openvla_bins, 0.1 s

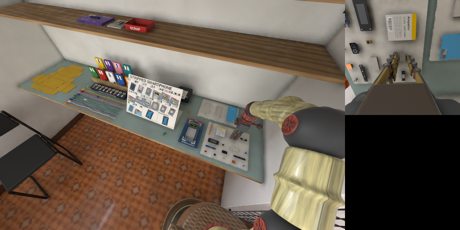R 424 138 875, 0 61 80, 38 -73 56, 28. Camera 1610, 0 -61 -79

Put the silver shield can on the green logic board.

128 128 128 128 128 128 27
